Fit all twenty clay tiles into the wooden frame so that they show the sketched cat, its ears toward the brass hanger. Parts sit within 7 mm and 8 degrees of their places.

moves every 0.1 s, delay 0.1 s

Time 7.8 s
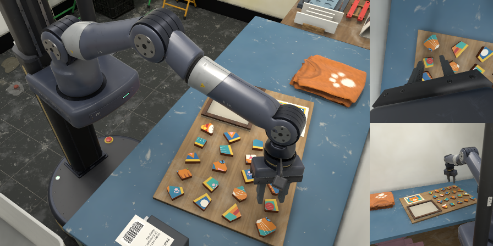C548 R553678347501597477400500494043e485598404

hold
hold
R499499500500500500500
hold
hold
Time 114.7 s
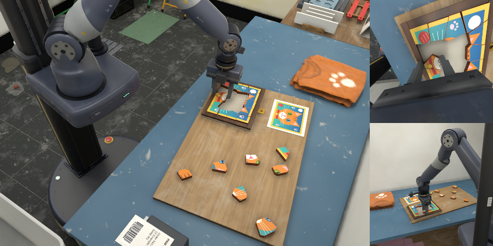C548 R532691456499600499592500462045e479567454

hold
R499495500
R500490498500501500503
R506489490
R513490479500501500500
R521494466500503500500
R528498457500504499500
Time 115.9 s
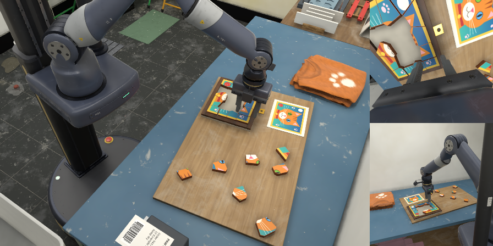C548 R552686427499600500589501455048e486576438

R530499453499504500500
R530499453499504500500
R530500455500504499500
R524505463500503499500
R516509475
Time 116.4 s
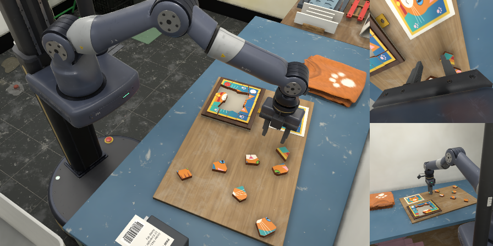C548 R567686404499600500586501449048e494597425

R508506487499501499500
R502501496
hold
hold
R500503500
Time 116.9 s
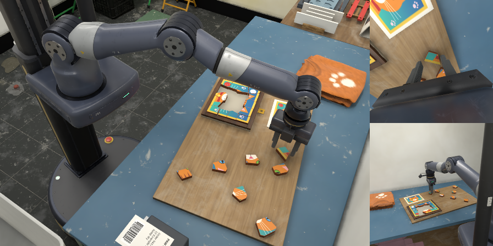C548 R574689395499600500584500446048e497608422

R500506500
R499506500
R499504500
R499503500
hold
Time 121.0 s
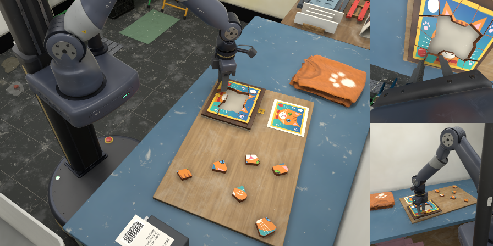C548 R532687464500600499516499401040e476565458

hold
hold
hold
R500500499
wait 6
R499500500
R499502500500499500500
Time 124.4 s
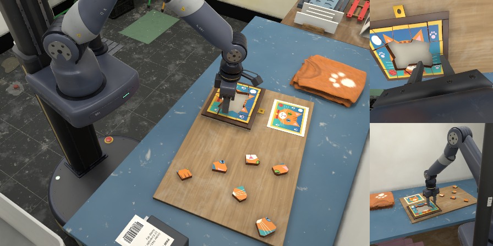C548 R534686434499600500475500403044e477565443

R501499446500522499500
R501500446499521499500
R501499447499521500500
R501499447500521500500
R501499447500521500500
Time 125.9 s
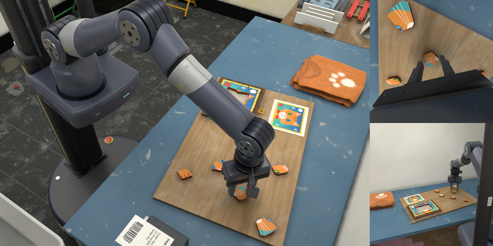C548 R537689360499600500404499473044e478588403

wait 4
R499499501
hold
R499499501
hold
hold
R499503500
R499507500
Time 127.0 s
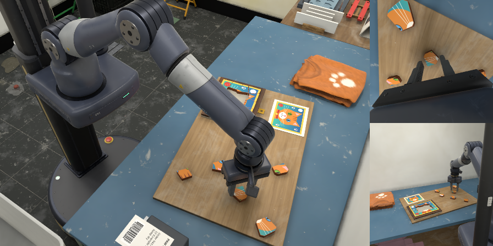C548 R537689360499600500404499474044e479588403

R499507500
R499505500
hold
hold
R499499501500500499489
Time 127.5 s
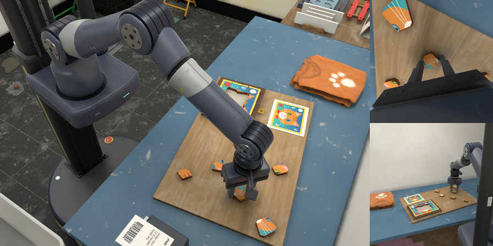C548 R537692360499600500404499474044e479589402

hold
hold
hold
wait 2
R499490500
R499481502500499500500
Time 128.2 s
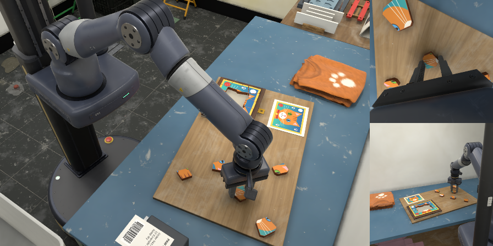C548 R537692360500600500404500474037e479589402

R499480512499497500500
R500485525500494500500
R501491540500491500500
R501496551500488501500
R501499556500487501500
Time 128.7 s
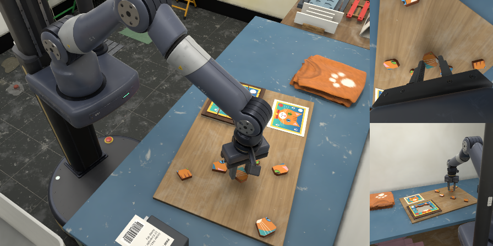C548 R537685370500600500406500465037e477580409

R501499557501487500500
R501499556501487500500
R501499556500487500500
R501499557500487500500
R501499556501487500500
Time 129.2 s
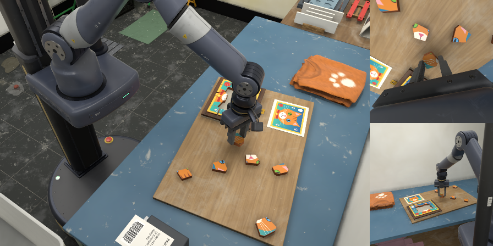C548 R539685404499600499419499441037e478571425

R501499555501487500500
R501499557501487500500
R501499557500487500500
R501499556500487500500
R501499556501487500500
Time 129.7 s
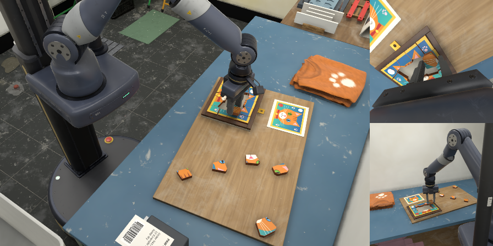C548 R540685435499600499437499423037e479568441

R500499554501488500500
R500503544501490500500
R500506531501493499500
R500505516500496499500
hold
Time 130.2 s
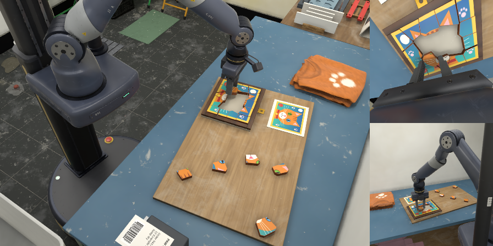C548 R540686458499600500451499413037e480568454

hold
hold
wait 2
R499499498
hold
hold
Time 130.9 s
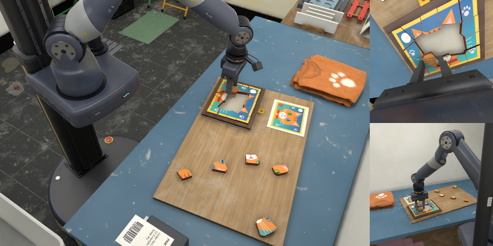C548 R540687459500600499452499412037e480568455

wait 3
R499499500
hold
hold
R499500500
R499502500
R499504500
R499505500
R499505501
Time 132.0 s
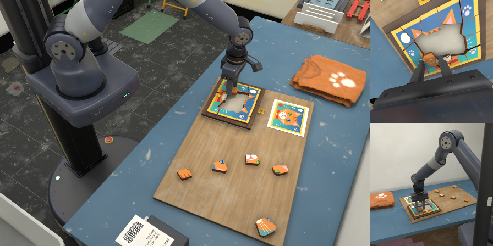C548 R540688459500600499452499412037e481569455

R498504501
R498502501
hold
hold
hold
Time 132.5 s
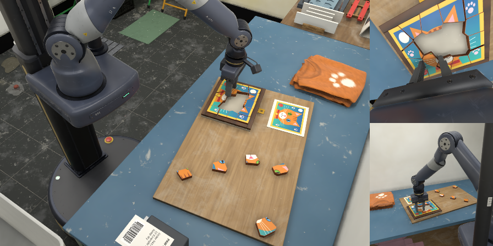C548 R540690459500600499452499412037e482570455

R499499500500500500510
R499499500500500500504
hold
hold
hold
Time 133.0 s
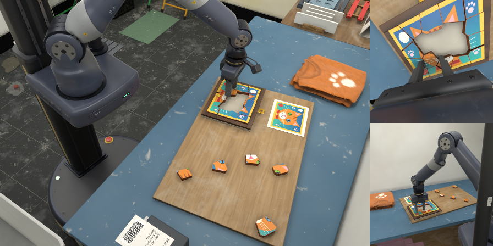C548 R540690459500600499452499412041e482570455

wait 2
R499495499
R500490497500501500506
R501490488500503500500
R502494476501507500500
R504497461501511500500
R505498450500514500500
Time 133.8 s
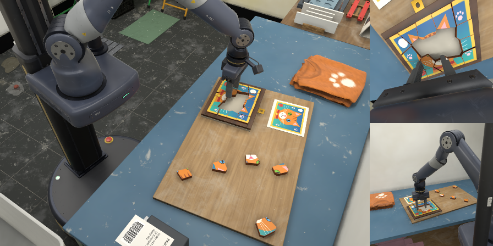C548 R541687456499600499449499414047e481569452

R506499445499515500500
R506500445499516500500
R506500445500516500500
R506499445500515499500
R505499446500515499500
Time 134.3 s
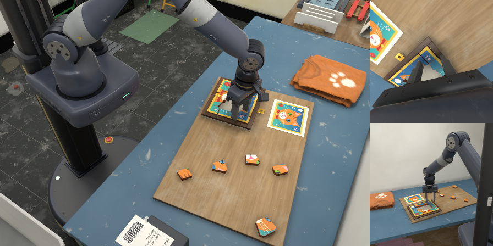C548 R544686428499600500428499431047e482572437

R505499445499515500500
R505499446499515500500
R505500448500515500500
R504505457500512500500
R503509469499509500500
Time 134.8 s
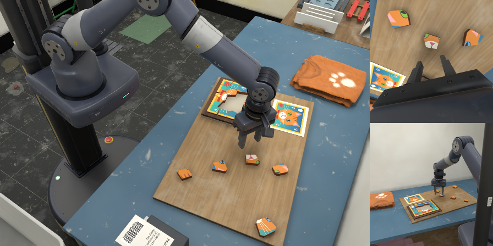C548 R548686399499600500411499454047e484580422

R501507484499505499500
hold
hold
hold
hold
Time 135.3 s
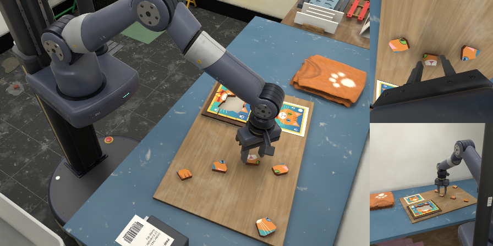C548 R549689387500600500406500465047e485584417

hold
hold
R499499501
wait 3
R499502500
R499506500
R499507500
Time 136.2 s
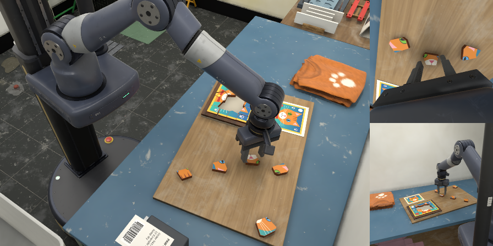C548 R549690388500600500406500465047e485584417

R498505500
hold
hold
R499499500500500500489
hold
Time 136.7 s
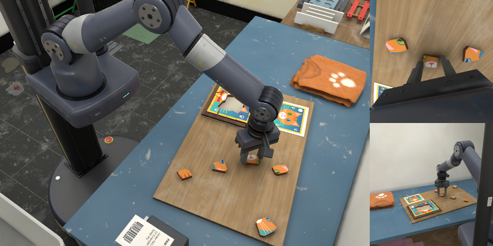C548 R549692388500600500406500465047e486586417

hold
hold
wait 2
R499490500
R499481502500499500500
R497480510500494500500
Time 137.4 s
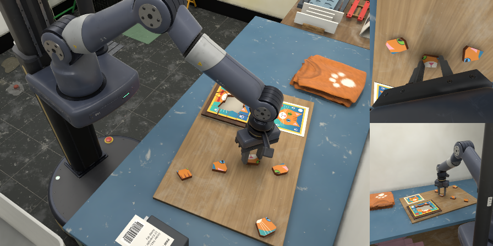C548 R549691388500600500406499465039e485585417

R496484521500489500500
R494490534500482500500
R493496543500477500500
R492499547500475500500
R492499547501475500500
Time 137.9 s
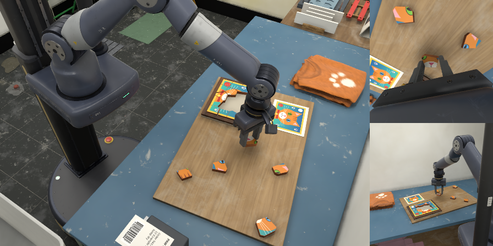C548 R547684402500600499419499442039e483576425

R492499547501475500500
R492499547500475500500
R492499547500475500500
R492499547500475501500
R492499547500475501500
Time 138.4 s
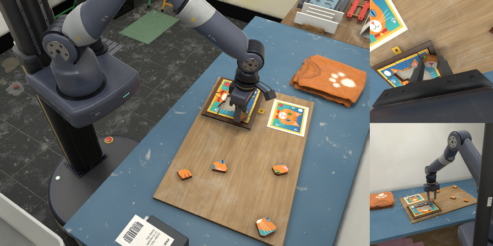C548 R544684425500600499451499413039e481570439

R493500546501476500500
R494503537501481500500
R494505526500486500500
R497504514500492500500
hold
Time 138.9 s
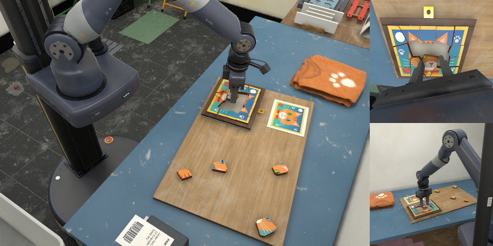C548 R540686449499600499493499400039e480568450

hold
hold
hold
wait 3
R499501499
R499502499
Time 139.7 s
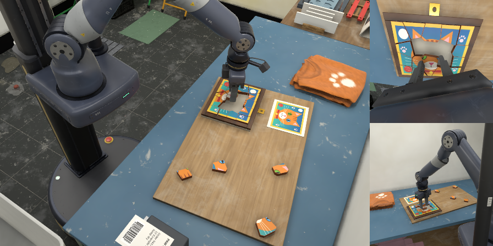C548 R540686450499600499495499400039e480568450

R499504499
R498505500
R498506501
R498505502
R498502501
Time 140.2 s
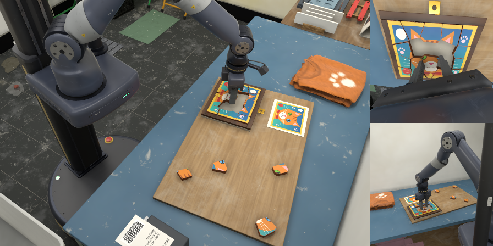C548 R540689450499600499495499400039e481570450

hold
hold
hold
R499499500500500500510
R499499500500500500504
hold
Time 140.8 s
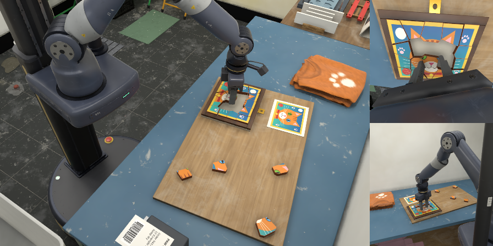C548 R540690450499600499495499400040e482570450

hold
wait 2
R499495499
R499490498500501499500
R500490488500503499500
R501493476500505499500
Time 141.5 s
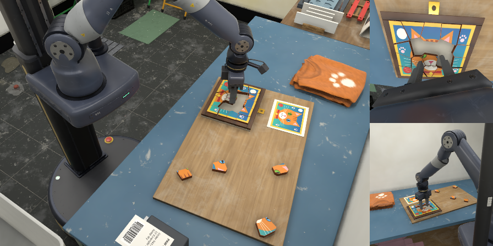C548 R540687450500600499494499400043e481569450

R504495461500508498500
R505498451500511497512
R505499447500512497500
R505499446499511497500
R504499446498511497500
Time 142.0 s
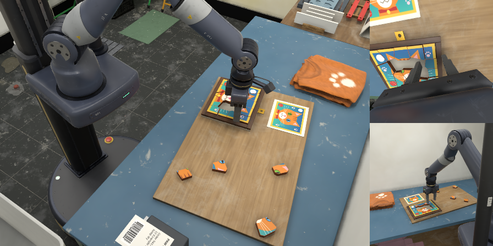C548 R543686426504600499476500403055e480569439

R504499446498512497500
R505499446499512497500
R505499446499512496500
R504499447498511497500
R504499447498511497500
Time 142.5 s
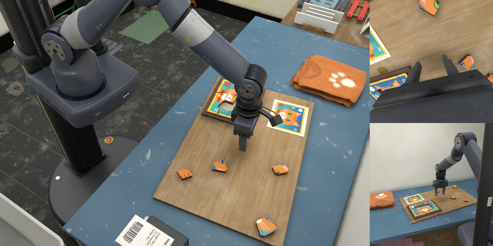C548 R546686396509600496455500411055e480573425

R504499446498512497500
R504499447498512497500
R505499447498511498500
R505499446497511498500
R504499447497512497500
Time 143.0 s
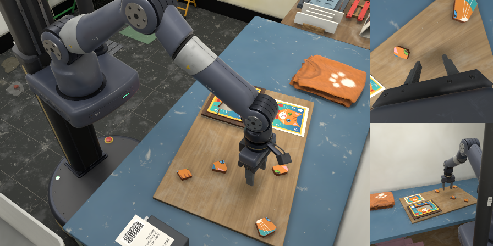C548 R549686367511599490437500422055e480582411

R504499448497512497500
R505499447498512497500
R504500449498511498500
R503505457497509498500
R502509471498506499500
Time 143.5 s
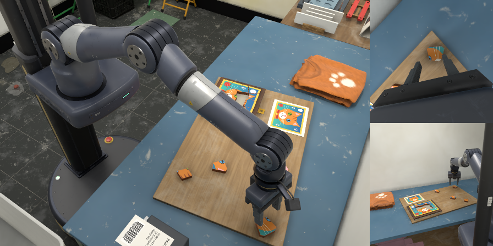C548 R552686338512598484421500438055e481599398

R501506486499503499500
hold
R499499500
hold
hold
hold
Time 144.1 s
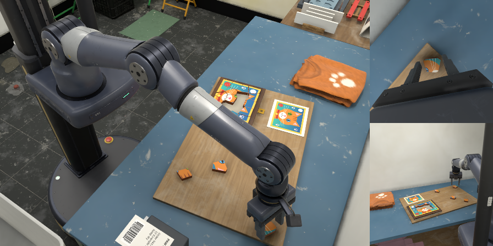C548 R553689333513597482419500441055e482608395

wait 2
R499503500
R499508500
R499508501
R499505501
hold
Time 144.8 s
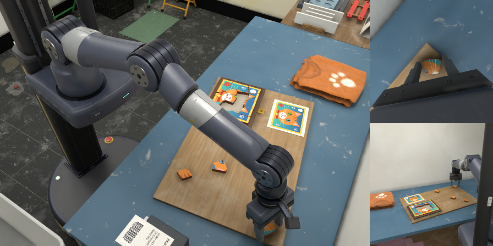C548 R553692333513597482419500441055e482609394

R499501500
R499500500500501500489
hold
hold
hold
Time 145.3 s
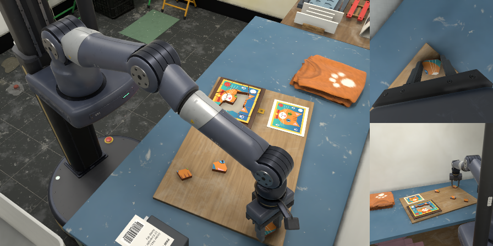C548 R553692333513597482419500442048e482610394

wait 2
R499490500
R498481502
R497479512500502500500
R495483524500505500500
R493490538500508500500
R491496549500511500500
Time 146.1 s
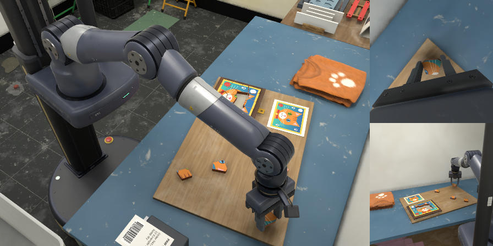C548 R552685338512597481417500445048e481600398

R490499553500512500500
R489499553500512500500
R489499553501512501500
R490499554501512501500
R490499554501512500500
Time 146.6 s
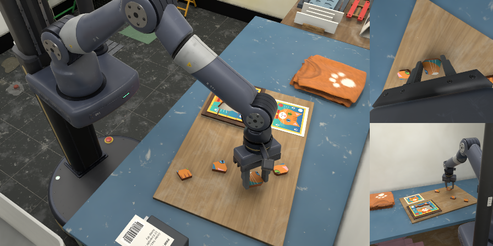C548 R547684363508597478407500462048e480581413

R490499554500512500500
R489499554500512500500
R489499554501512500500
R489499554501512500500
R490499553501512500500
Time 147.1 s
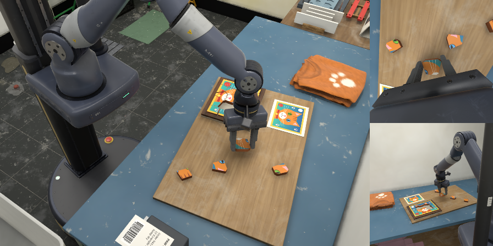C548 R542684392503597477401499484048e479571429

R490499554501512500500
R489500553500512500500
R490499553500512500500
R490500552501512500500
R491503542501510500500
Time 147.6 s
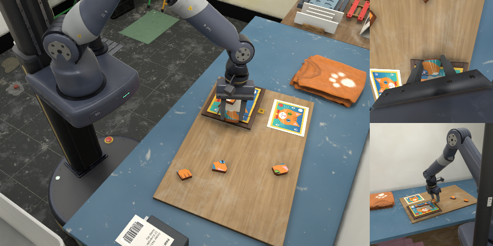C548 R536684425498597476400500509048e479567444

R493506530501507500500
R496504515
hold
hold
R499500499500500500500
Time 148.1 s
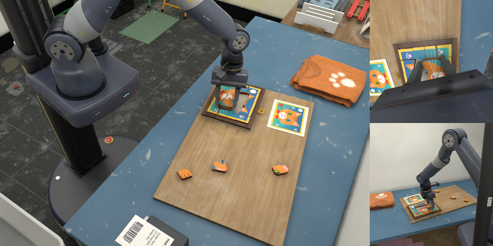C548 R534686439495597478402500520048e479567451

hold
hold
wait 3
R500500499
hold
hold
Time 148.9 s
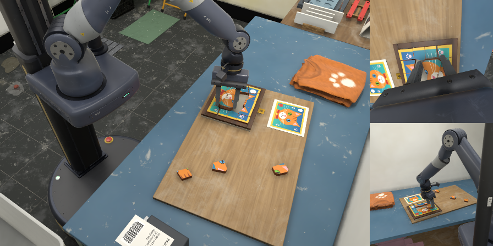C548 R534687438495597478402499520048e479567451

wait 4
R499500500
R498501500
R498503500
R499505500
R498504500
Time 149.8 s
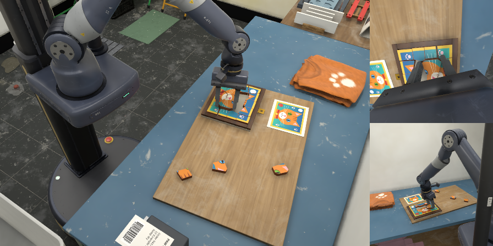C548 R534688438495597478402499520048e480568451

R497502500
hold
hold
hold
R499499499500500500510
R499499499500500500504
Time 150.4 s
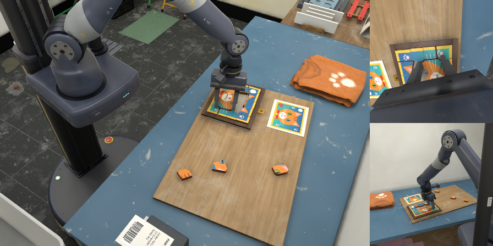C548 R533689438495597478402499520048e480568451

hold
hold
hold
hold
R499495500
R500490499
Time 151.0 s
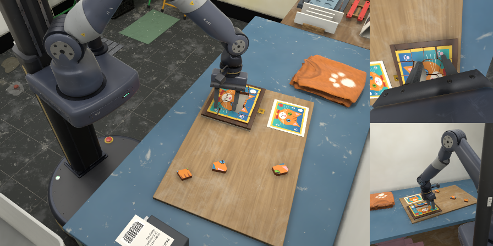C548 R533689438495597478402499520052e480568451

R505491490500498500497
R511495479501495500500
R519498467502491499500
R524499457503488499500
R527499452503488499500
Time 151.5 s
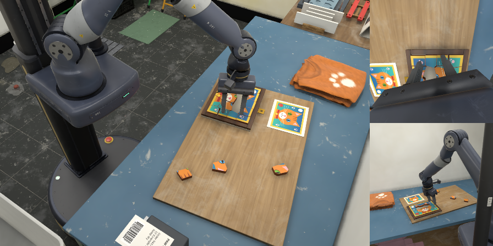C548 R540686428497598479401499510049e481569446

R527499453502488500500
R527499454502487500500
R526499454502487500500
R526499453502488499500
R527499454502488499500
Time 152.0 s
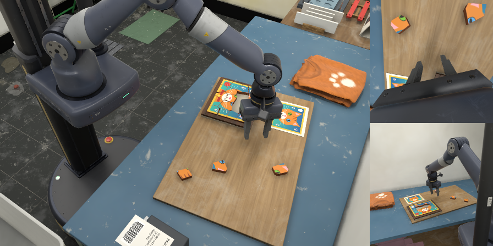C548 R555686402501599485401499486049e486579431

R527499454502488500500
R525500455502488501500
R520505463502490500500
R514509474501493499500
R508506487500496499500
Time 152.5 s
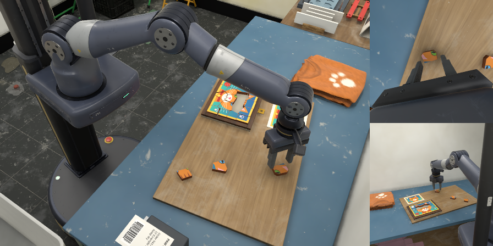C548 R569688380503599490406499466049e493600417

R502501495
hold
hold
hold
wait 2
R499504500
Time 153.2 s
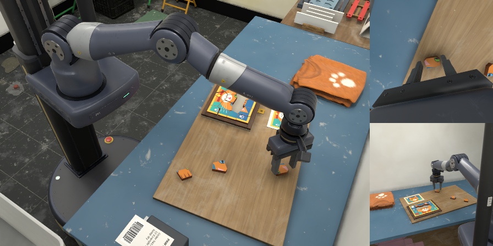C548 R570689377503599490407499464049e494605415

R499508500
R499508499
R499505499
hold
hold
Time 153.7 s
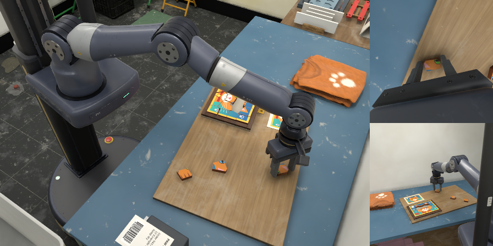C548 R570693377503599490407499464049e494607415

R499499500500500500489
hold
hold
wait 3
R499490500
R498481502
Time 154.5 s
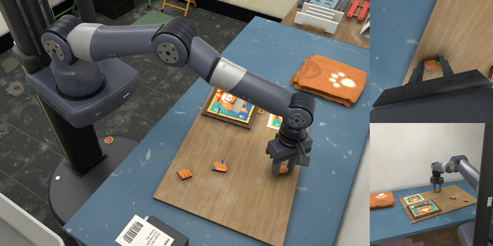C548 R570693377503599490407499464041e494608415

R496479511500502500500
R493484522500505500500
R489490535500508500500
R487496545501510500500
R486499549501511500500
